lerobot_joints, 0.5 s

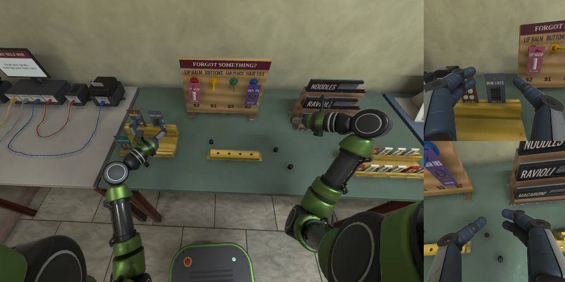R joints 34 17 129 62 -111 87, 551 -369 203, 70 -6 -71, -9 -100 0, 26, tips 0 -22 145, 12 21 146, -12 21 146. L joints 13 -11 127 67 -60 25, 589 215 189, 100 -1 4, 0 -99 -17, 64, tips 0 42 145, 12 -40 147, -12 -40 147. Torso joints 506. Base. Head -3 54. Camera 106 -4 703, 59 -3 -81, -5 -100 0
{"right_j1.pos": 33.7, "right_j2.pos": 16.8, "right_j3.pos": 129.1, "right_j4.pos": 61.7, "right_j5.pos": -110.9, "right_j6.pos": 86.8, "right_grip.pos": 21, "right_thumb_x.pos": 0.0, "right_thumb_y.pos": -22.4, "right_thumb_z.pos": 145.3, "right_index_x.pos": 11.5, "right_index_y.pos": 21.1, "right_index_z.pos": 146.4, "right_middle_x.pos": -11.5, "right_middle_y.pos": 20.8, "right_middle_z.pos": 146.0, "left_j1.pos": 13.0, "left_j2.pos": -10.6, "left_j3.pos": 127.0, "left_j4.pos": 67.2, "left_j5.pos": -59.6, "left_j6.pos": 24.9, "left_grip.pos": 51, "left_thumb_x.pos": 0.0, "left_thumb_y.pos": 41.6, "left_thumb_z.pos": 145.4, "left_index_x.pos": 11.5, "left_index_y.pos": -39.9, "left_index_z.pos": 146.5, "left_middle_x.pos": -11.5, "left_middle_y.pos": -40.0, "left_middle_z.pos": 146.5, "t1.pos": 506.5, "forward.pos": 0.0, "left.pos": 0.0, "turn_left.pos": 0.0, "pan.pos": -2.7, "tilt.pos": 53.8}

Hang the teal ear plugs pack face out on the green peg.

{"right_j1.pos": 33.7, "right_j2.pos": 16.8, "right_j3.pos": 129.1, "right_j4.pos": 61.6, "right_j5.pos": -110.9, "right_j6.pos": 86.7, "right_grip.pos": 21, "right_thumb_x.pos": 0.0, "right_thumb_y.pos": -22.0, "right_thumb_z.pos": 145.2, "right_index_x.pos": 11.5, "right_index_y.pos": 20.9, "right_index_z.pos": 146.4, "right_middle_x.pos": -11.5, "right_middle_y.pos": 20.6, "right_middle_z.pos": 146.0, "left_j1.pos": 36.4, "left_j2.pos": -13.4, "left_j3.pos": 120.5, "left_j4.pos": 84.4, "left_j5.pos": -79.9, "left_j6.pos": 13.2, "left_grip.pos": 51, "left_thumb_x.pos": 0.0, "left_thumb_y.pos": 41.1, "left_thumb_z.pos": 145.4, "left_index_x.pos": 11.5, "left_index_y.pos": -39.3, "left_index_z.pos": 146.5, "left_middle_x.pos": -11.5, "left_middle_y.pos": -39.4, "left_middle_z.pos": 146.5, "t1.pos": 506.4, "forward.pos": 0.1, "left.pos": 0.0, "turn_left.pos": 0.0, "pan.pos": -2.8, "tilt.pos": 53.8}
